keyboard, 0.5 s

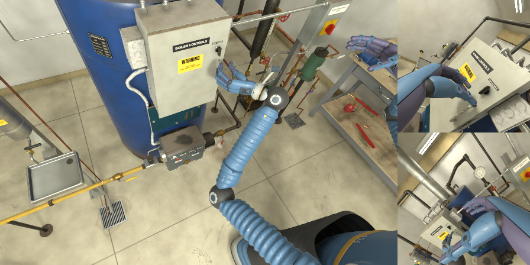R 533 399 547, -100 5 3, 3 5 100, 116, tips 15 -27 139, 23 111 142, 6 111 142, -11 111 137. L 155 582 670, -38 3 92, 92 -6 39, 27, tips 15 -20 145, 23 -62 142, 6 -62 142, -11 -63 137. Camera 1998, 6 85 52, 100 -7 0

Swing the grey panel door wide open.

R> w1 L> a1 f68 w38 k4 e6 j2 x3 index -1 2 0 middle 0 1 -1 ring 0 3 0
